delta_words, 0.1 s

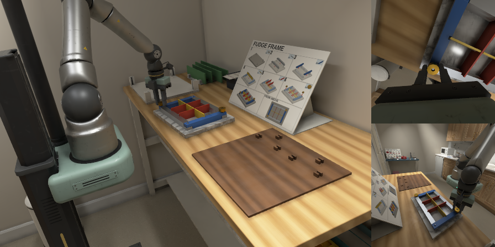R -167 453 1239, 0 100 0, 82 0 -58, 29. Camera 513, -5 42 91, 99 12 0

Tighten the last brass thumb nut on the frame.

R right 0 open 15
